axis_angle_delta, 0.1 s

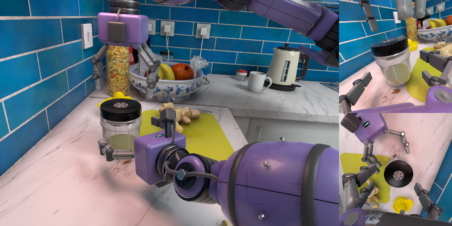R 713 74 170, 0 0 -100, 100 -7 0, 112. L 698 107 63, 61 -77 -17, -79 -62 -2, 128. Camera 605 585 338, 0 -92 -39, -100 -3 7

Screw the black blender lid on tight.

right position: -2.8 -1.3 3.2; rotation: -0.30 0.92 -0.24 0.2; gripper: 12.8
left position: -2.2 2.8 1.2; rotation: -0.53 -0.42 -0.74 0.3
